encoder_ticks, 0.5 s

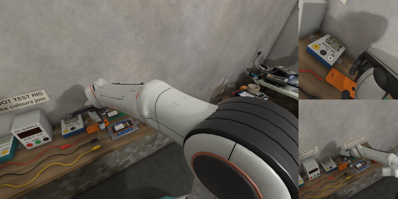R joints -30 -2 114 -17 36 4, 540 284 29, -1 0 -100, 92 39 0, 29, tips 23 31 154, 23 101 156, 8 62 105, -14 57 94, -30 55 85. Torso joints 288. Camera 25 137 548, 77 -18 -61, -23 -97 0
1706,2029,3349,1850,2457,2091,29,23,31,154,23,101,156,8,62,105,-14,57,94,-30,55,85,288

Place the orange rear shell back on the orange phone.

1703,2035,3353,1855,2437,2101,29,23,31,154,23,101,156,8,62,105,-14,57,94,-30,55,85,288
